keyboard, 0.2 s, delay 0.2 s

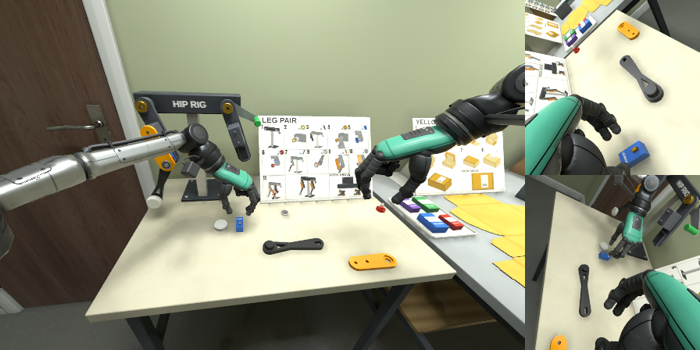R 239 200 302, 0 100 1, -92 -1 38, 35, tips 15 22 124, 24 72 125, 7 72 125, -10 40 66, -21 39 60. L -50 338 411, 0 100 1, -100 0 -9, 35, tips 15 -22 124, 24 -72 125, 6 -72 125, -10 -40 66, -21 -39 59. Base. Camera 404, 2 48 87, 100 -4 0

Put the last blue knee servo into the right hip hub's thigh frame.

R> x1
